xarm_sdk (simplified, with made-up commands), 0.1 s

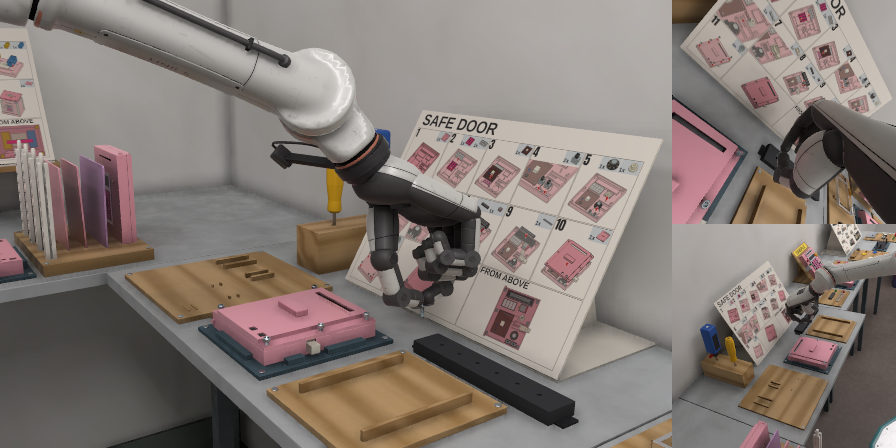R 297 -641 52, -18 -12 -98, 54 -84 1, 0, tips 24 55 155, 26 77 157, 9 62 100, -14 58 89, -30 57 81. Base. Camera -509 -517 362, 97 -2 -25, -2 -100 1
arm.set_servo_cartesian([296.8, -640.9, 51.6, 179.7, 12.6, 32.6])
arm.set_gripper_position(0)
arm.move_thumb(24.1, 54.6, 154.5)
arm.move_index(26.1, 77.3, 156.9)
arm.move_middle(8.9, 62.1, 100.4)
arm.move_ring(-13.7, 58.0, 89.2)
arm.move_little(-29.9, 56.6, 80.8)
base.move(0.0, 0.0, 0.0)

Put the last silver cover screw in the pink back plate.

arm.set_servo_cartesian([321.1, -594.4, 54.5, 179.9, 12.7, 32.7])
arm.move_thumb(24.4, 55.8, 153.9)
arm.move_index(26.1, 75.8, 156.3)
arm.move_middle(8.7, 61.8, 101.1)
arm.move_ring(-13.8, 58.0, 89.5)
arm.move_little(-30.1, 56.2, 81.3)
base.move(0.1, 0.1, 0.0)
